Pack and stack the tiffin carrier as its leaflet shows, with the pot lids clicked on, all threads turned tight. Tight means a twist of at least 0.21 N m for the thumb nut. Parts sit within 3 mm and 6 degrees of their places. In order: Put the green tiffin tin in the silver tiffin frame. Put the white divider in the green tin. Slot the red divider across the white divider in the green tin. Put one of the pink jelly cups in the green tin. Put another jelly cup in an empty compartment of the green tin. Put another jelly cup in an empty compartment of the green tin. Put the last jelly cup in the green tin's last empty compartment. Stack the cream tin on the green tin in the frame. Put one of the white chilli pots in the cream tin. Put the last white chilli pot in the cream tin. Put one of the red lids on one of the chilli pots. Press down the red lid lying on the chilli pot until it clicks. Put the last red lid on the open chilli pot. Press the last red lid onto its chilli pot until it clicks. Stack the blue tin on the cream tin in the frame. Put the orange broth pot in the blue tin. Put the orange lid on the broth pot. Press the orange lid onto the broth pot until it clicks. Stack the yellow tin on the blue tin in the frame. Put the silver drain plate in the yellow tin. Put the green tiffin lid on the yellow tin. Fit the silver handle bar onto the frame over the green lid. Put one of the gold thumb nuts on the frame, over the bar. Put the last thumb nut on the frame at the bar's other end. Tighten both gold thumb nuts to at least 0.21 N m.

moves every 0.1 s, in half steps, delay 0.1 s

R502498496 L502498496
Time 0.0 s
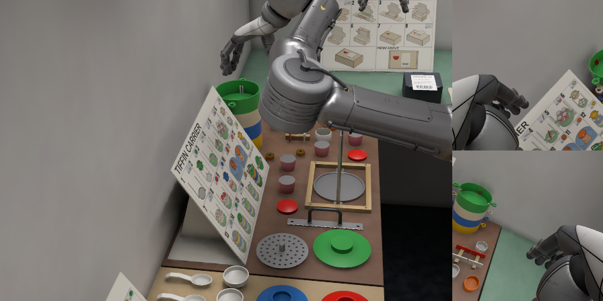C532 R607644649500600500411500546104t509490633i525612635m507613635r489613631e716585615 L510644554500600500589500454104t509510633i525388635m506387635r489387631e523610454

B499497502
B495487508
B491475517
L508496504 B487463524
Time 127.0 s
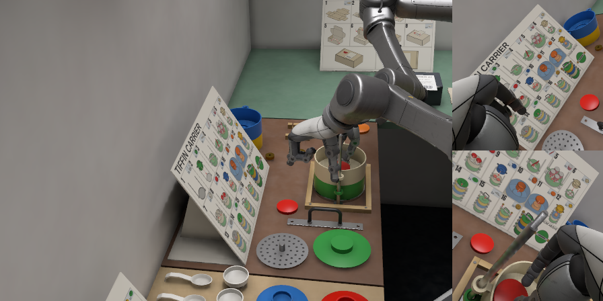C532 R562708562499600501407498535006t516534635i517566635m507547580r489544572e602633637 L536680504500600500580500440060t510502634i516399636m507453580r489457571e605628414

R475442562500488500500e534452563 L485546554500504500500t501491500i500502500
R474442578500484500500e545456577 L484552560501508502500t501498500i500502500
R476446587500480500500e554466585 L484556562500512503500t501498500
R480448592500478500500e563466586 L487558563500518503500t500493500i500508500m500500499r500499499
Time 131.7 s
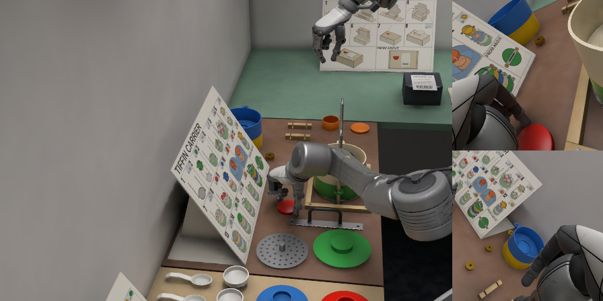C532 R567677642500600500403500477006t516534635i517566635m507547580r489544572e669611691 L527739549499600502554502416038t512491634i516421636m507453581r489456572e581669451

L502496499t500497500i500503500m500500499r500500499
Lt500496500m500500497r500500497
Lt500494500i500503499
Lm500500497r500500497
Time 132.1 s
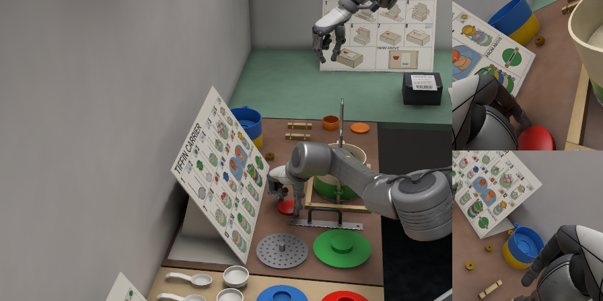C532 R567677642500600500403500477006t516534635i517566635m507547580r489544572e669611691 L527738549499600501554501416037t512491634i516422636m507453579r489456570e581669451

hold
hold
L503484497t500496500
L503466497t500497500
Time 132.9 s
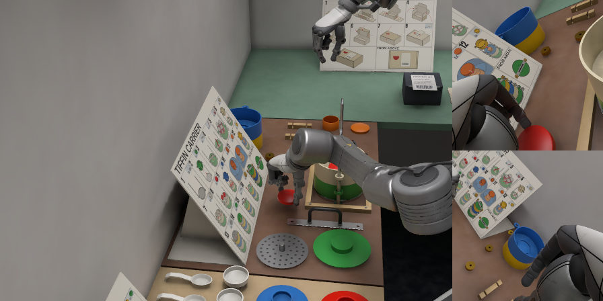C532 R567677641500600500403500477006t516534635i517566635m507547580r489544572e669611691 L527727550499600502554502416037t512491634i516422636m507453576r489456568e580662449

L522398523500480500500t500497500
L534406535500470500500t500497500
L546420543499466498500t500497500
L556436550499464498500
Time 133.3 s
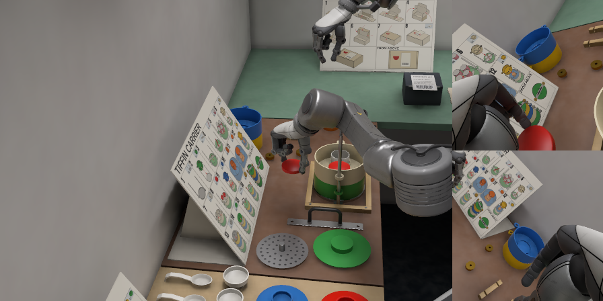C532 R567677641500600500403500477006t516534635i517566635m507547580r489544572e669611691 L533704556498600502568502427037t512491634i516422636m507453577r489456569e577652452

L565456550500462500500
L570470551500462500500e478496567
L576486552500464500500
L580500551498464501500
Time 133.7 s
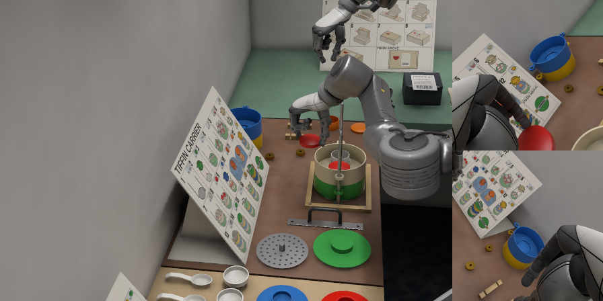C532 R567677642500600500403500477006t516534635i517566635m507547580r489544572e669611691 L546695566498600502586502448037t512491634i516422636m507453577r489456569e573651464

L580522543497466500500
L575538534499468498500t500497500
L556558521499472498500t500497500
L537568511500476500500t500497500e506550545
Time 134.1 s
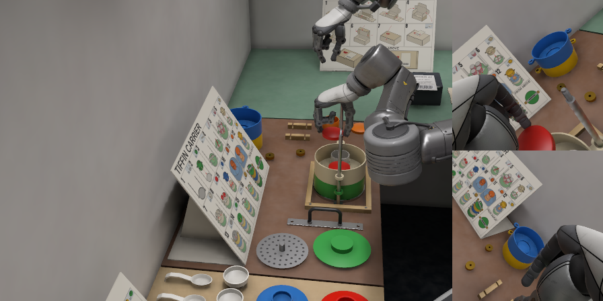C532 R567677642500600500403500477006t516534635i517566635m507547580r489544572e669611691 L562701575498600501596502471037t512491634i516422636m507453577r489456569e572659480

L519562505500486500500t500497500e506536526
L508544501
L503524497
L503508497500500500500
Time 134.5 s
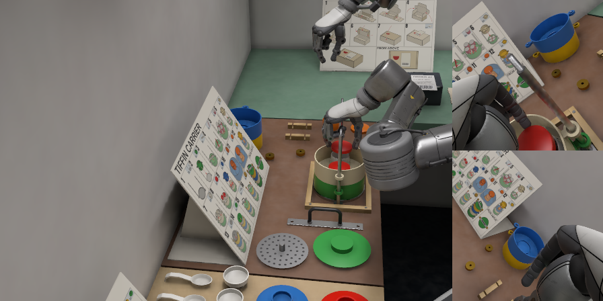C532 R567677642500600500403500477006t516534635i517566635m507547580r489544572e669611691 L565713576498600501598502480037t512491634i516422636m507453577r489456569e573665482

hold
hold
L498504501
L497510503
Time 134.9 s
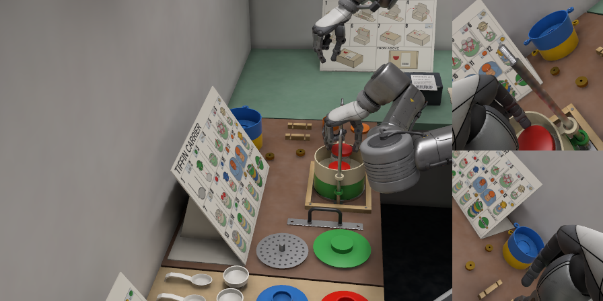C532 R567677642500600500403499477006t516534635i517566635m507547580r489544572e669611691 L565713576498600500598502480037t512491634i516422636m507453577r489456569e573666483

L497512500
L499512498
L502510499
L503508497
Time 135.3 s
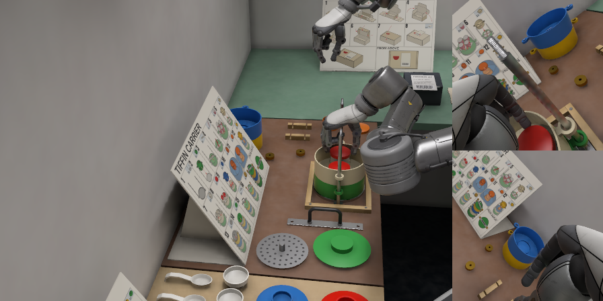C532 R567677642500600500403500477006t516534635i517566635m507547580r489544572e669611691 L564716577498600500598502480037t512491634i516422636m507453577r489456569e574667483

L503504497
hold
hold
L502500499t499499500i500501500
Lt500501500i500501500
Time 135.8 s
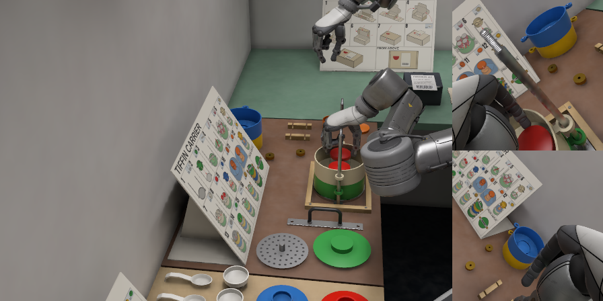C532 R567677642500600500403500477006t516534635i517566635m507547580r489544572e669611691 L565717577498600500598502480037t512491634i516422636m507453577r489456569e574668483

Li500499500
L502496496t500501500
L506484495t500501500i500499500
L509476492t500502500i500498500
L508482494t499504500i500494500m500500501r500500501
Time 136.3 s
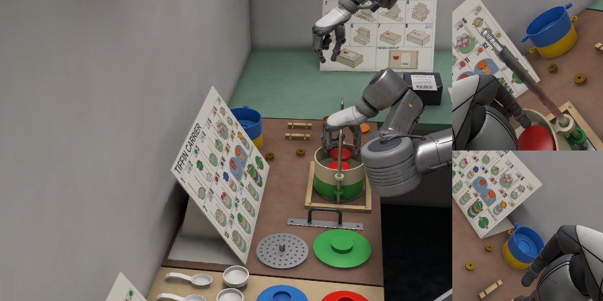C532 R567677642500600500403500477006t516534635i517566635m507547580r489544572e669611691 L565715576498600501598502479039t512492634i516420636m507453577r489456569e574667483

L503492497t500503500i500492500m500500502r500500502
Lt500501500i500491499
Lt500498500i500495499m500500502
Lt500499500i500504500r500500501
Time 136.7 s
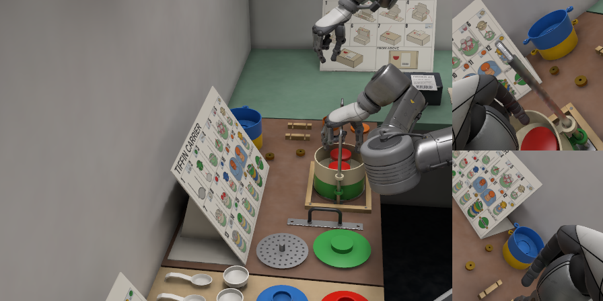C532 R567677642500600500403500477006t516534635i517566635m507547580r489544572e669611691 L566714576498600501598502480046t511495634i516411636m507453579r489456570e573666483

L503496497t501496500i500509500
L503494497t501493500i500512500
Lt502490500i500511500
L500500497t502490500i500511500
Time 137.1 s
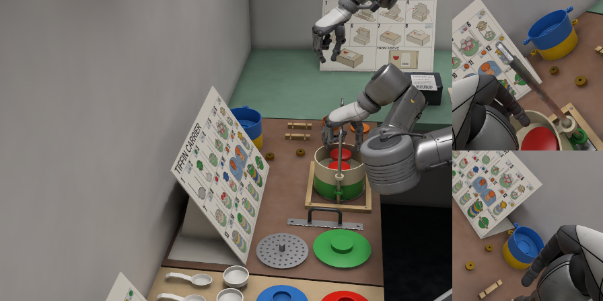C532 R567677642500600500403500477006t516534635i517566635m507547580r489544572e669611691 L566713576498600501598502480039t512491634i516419636m507453580r489456571e573666483

Lt501491500i500511500
Lt501492500i500506500
L503500497t501491500i500505500
Lt501490500i500502500
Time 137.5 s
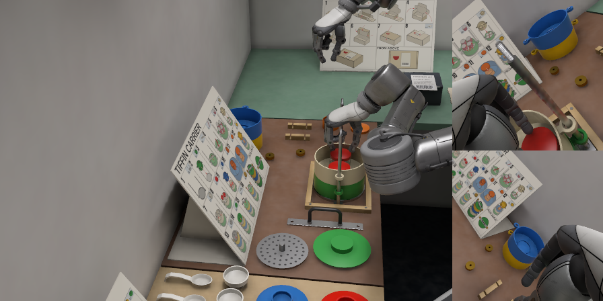C532 R567677642500600500403500477006t516534635i517566635m507547580r489544572e669611691 L566714576498600501598502480020t514478634i516431636m507453580r489456571e573667483

L502500499t502489500
Lt500496499i501505498
L500500497t501487496i503516494m500500497r500500498
L502502496t500499500i500499500m500499500r500501500
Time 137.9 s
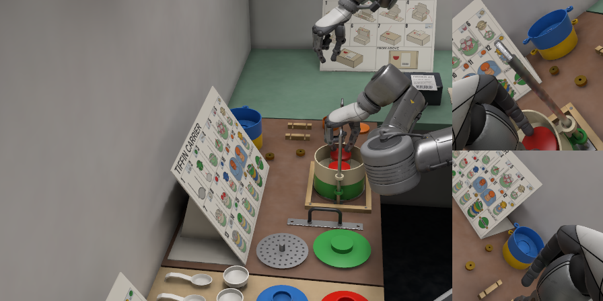C532 R567677642500600500403500477006t516534635i517566635m507547580r489544572e669611691 L566714576498600501598502480008t515468634i517436635m507453580r489456571e574667483

L503502497t500499501m500500501
L502502499t499504502i498491503r500500501
L502504499t500493498i501508498m500500499r500499499
L502506499t500500501i500499500m499500500r500499500
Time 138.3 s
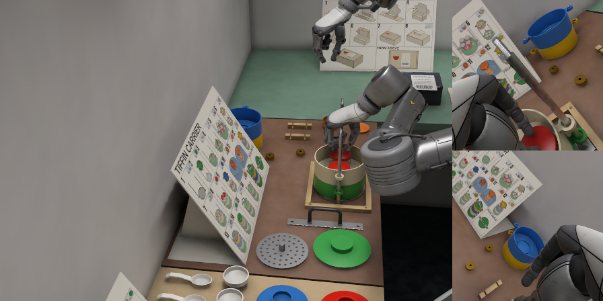C532 R567677642500600500403500477006t516534635i517566635m507547580r489544572e669611691 L566715576498600501598502480006t516466634i517434635m507453580r489457571e574667483

L503508497t500500501m499500500
L502510496m500500501
L500514497t499504501i499496501
L500514497i499496501
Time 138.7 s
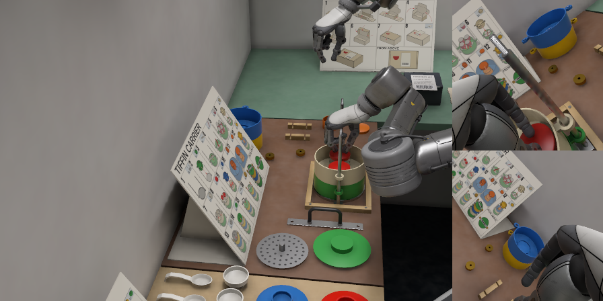C532 R567677642499600500403499477006t516534635i517566635m507547580r489544572e669611691 L566715576498600501598502479002t517462634i517436634m506453580r489456571e574668483

Lt499505501
Lt499506502i499494502
L500510497t499507502
L500506497i499493502
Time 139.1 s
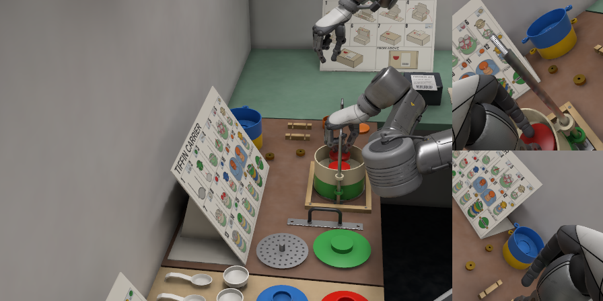C532 R567677642499600500403499477006t516534635i517566635m507547580r489544572e669611691 L566715576498600501598502479002t516462634i517437635m507453580r489456571e574668483

L500502497t498508502i498492502
L502498496e498492504
L502494496t499508501
L502494496
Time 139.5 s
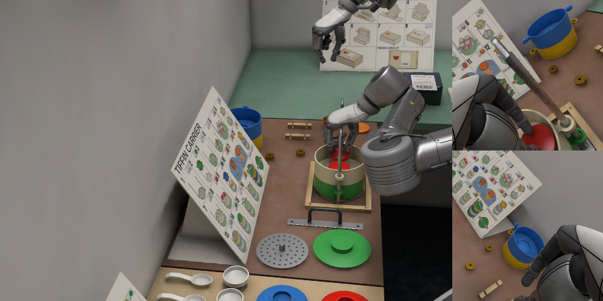C532 R567677642500600500403500477006t516534635i517566635m507547580r489544572e669611691 L565715576498600501598502480011t515468635i516430637m507453581r489456571e573667483

L503494497i500502500
Lt501497499i501503499
Lt501495499i501504499
hold
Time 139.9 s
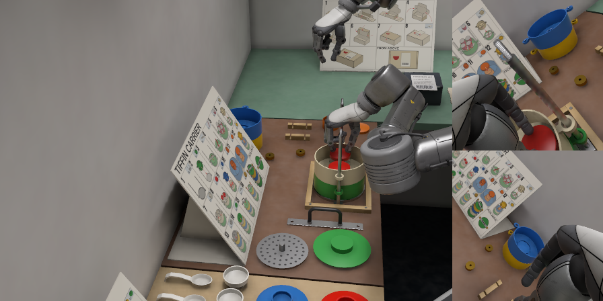C532 R567677642499600500403499477006t516534635i517566635m507547580r489544572e669611691 L566714576498600501598502480010t515468635i517433636m507453580r489456571e573666483

hold
L502500496
L502504496
L502506499
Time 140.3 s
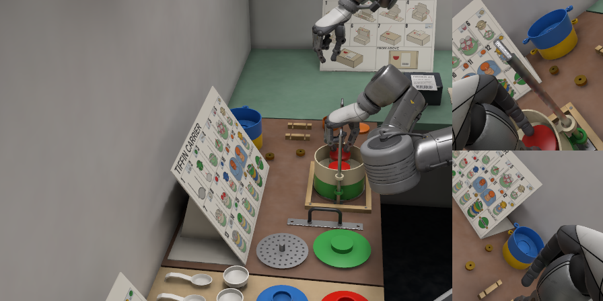C532 R567677642500600500403499477006t516534635i517566635m507547580r489544572e669611691 L566715576498600501598502480007t516466634i517434636m507453580r489456571e573667483

L502508499
L503510497
L502516496t500499500
L500518497
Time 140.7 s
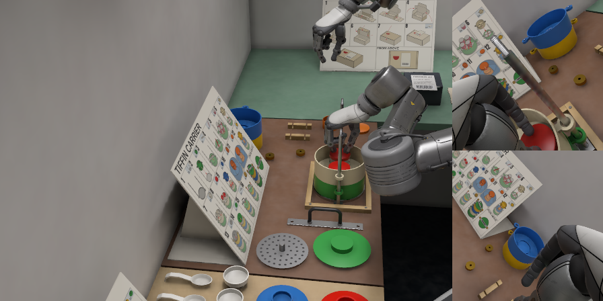C532 R567677642499600500403499477006t516534635i517566635m507547580r489544572e669611691 L566715576498600501598502479007t516466634i517433636m507453580r489456571e574667483

L500518497
hold
Li499500499
L500514497
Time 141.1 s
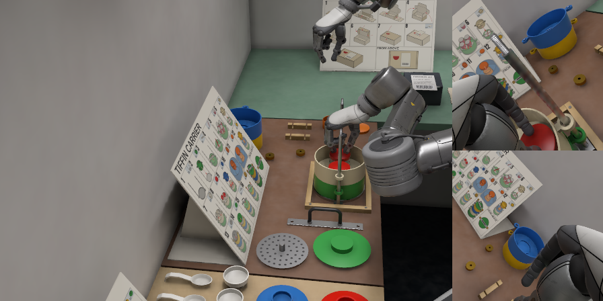C532 R567677641499600500403499477006t516534635i517566635m507547580r489544572e669611690 L566715576498600501598502479007t516466634i517433636m507453580r489456571e574667482

L500510497
L500504497
L500496497498498501500t500495499i500504499m500500499r500500499
L502492496t501490497i502509497m500500496r500500497
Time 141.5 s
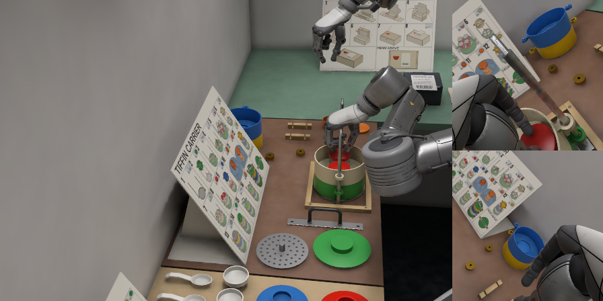C532 R567677642500600500403500477006t516534635i517566635m507547580r489544572e669611691 L566715576499600501598501479006t516465634i517434635m507453581r489456571e574667482

L503490497t501487496i502512497
Lt499504501i499496502m500500501r500501502
Lm500500502
hold
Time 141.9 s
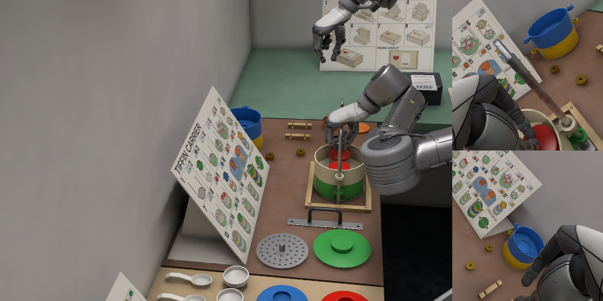C532 R567677642499600500403499477006t516534635i517566635m507547580r489544572e669611691 L566714576498600500598502480001t517462633i517436635m507453579r489457571e574667483

Lm500500501
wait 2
Rt500499500i500503501m500500501
Rt498490502i500514503m499501512r500499505
Rt496474502i503529503m498511534r499501526
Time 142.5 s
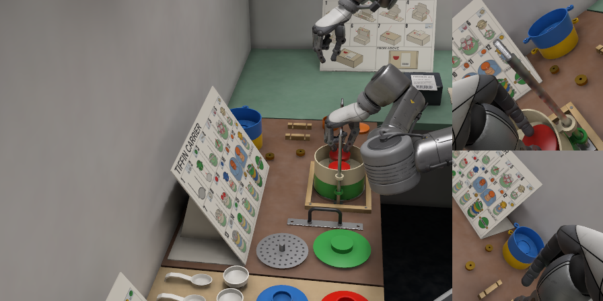C532 R567677642500600500403500477010t515532635i517571637m507547583r489543573e669611691 L566714576498600500598502480006t516465634i517434636m507453580r489457572e574667483

Rt494463499i506534500m498540549r498529553
Rt495466497i506530497m498561541r499559553
Rt497478496i506519496m501554520r501560533
Rm502527504r501542508
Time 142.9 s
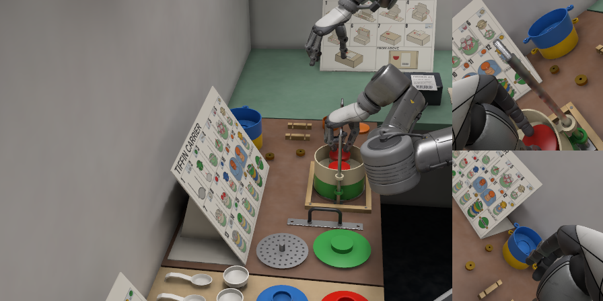C532 R567677642500600500403500477089t509495634i522607636m504594635r487582630e669611691 L566714576498600500598502480006t516465634i517434636m507453580r489457572e574667483

Rm502510500r501519499
Rr500510498
R495500497t500503501i500501500m500496500r500498499 L502488499
R482506494t501506501i500497499m500490500r500491499 L502472499
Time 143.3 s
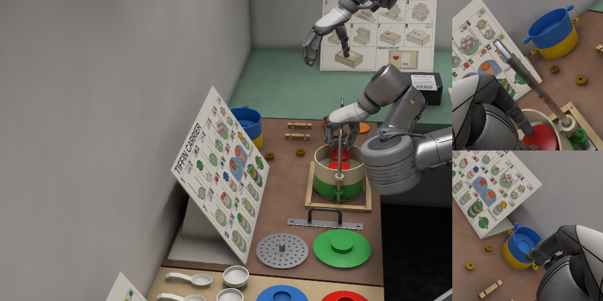C532 R567677642500600500403499477103t509490633i525608636m506611636r489611631e669611690 L566713576498600500598502480006t516465634i517434636m507453580r489457572e573666483

R466514489500502500500t502510501i500494499m500488500r500488500 L492456491e492468491
R450522487t502511500i500491499m500489500r500489500 L478444479500502500500
R438528484500502500500t502510500i500491500m500490500r500490500e431510479 L461438465500508500500
R431532482t502510500i500490500m500495500r500495500 L450438448500516500500
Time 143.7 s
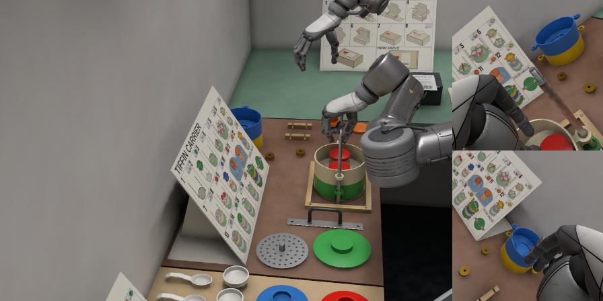C532 R556682640500600499402500478078t511503634i525599635m506596635r489596631e658613688 L561703572498600500597502478006t516465634i517434636m507453580r489457572e572658478

R425532478501504502500t501505500i500495500m500495500r500495500 L445440434502524499500
R424534477t501504500i500496500m500497500 L447446422500528497500
R421534477501504502500t499500500i500499500m500499500 L451454416500530497500
R421534479500504503500t500508500i500494500m500498500 L458462411499530498500e535458394
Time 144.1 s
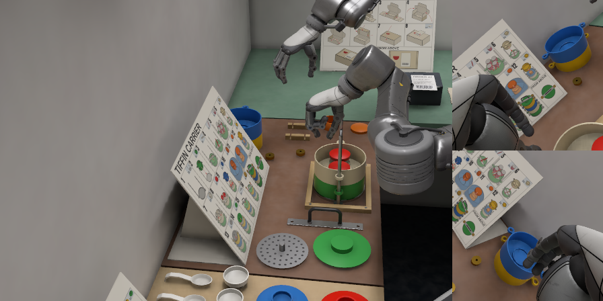C532 R539690636501600500402501480067t512509634i525593635m506592635r489592631e641618681 L549692557499600500591501459006t516465634i517434636m507453580r489457572e575649457

R421532479500506503500t500501500i500499500m500499500e422530453 L463466404500528500500
R419530481t500504500i500498500m500498500e423526447 L467468403502526499500
R416528483503504503500t500498500i500501500m501500500 L474472399502520499500
R417532488503504503500t500499500m501500500 L480476397500512500500
